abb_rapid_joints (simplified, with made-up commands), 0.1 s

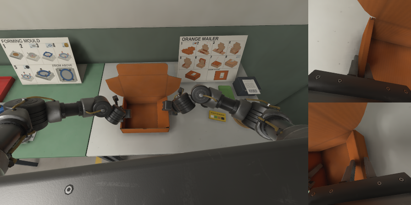R joints 34 30 -62 103 -56 -53 131, 466 -126 82, 36 23 -90, -10 -95 -29, 25. L joints 53 24 -101 91 -37 -54 129, 496 129 29, 46 -4 -89, -9 -100 0, 10. Torso joints 931. Base. Head -7 60. Camera 113 -9 790, 50 -6 -87, -12 -99 0
T_ROB_R: MoveAbsJ [33.7,30.1,-61.9,102.8,-56.1,-53.2,131.1], v10, fine, tool0;
T_ROB_R: g_MoveTo 25.2;
T_ROB_L: MoveAbsJ [53.4,23.5,-101.2,90.7,-37.1,-54.1,128.7], v10, fine, tool0;
T_ROB_L: g_MoveTo 9.5;
Set_torso [930.9];
Set_base [0.0,0.0,0.0];
Set_head [-6.9,60.1];

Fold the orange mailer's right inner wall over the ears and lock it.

T_ROB_R: MoveAbsJ [35.4,24.4,-64.6,98.8,-63.3,-63.8,135.5], v300, fine, tool0;
T_ROB_R: g_MoveTo 19.2;
T_ROB_L: MoveAbsJ [53.3,23.4,-102.7,89.8,-34.0,-53.9,127.0], v60, fine, tool0;
T_ROB_L: g_MoveTo 8.8;
Set_head [-7.0,60.1];
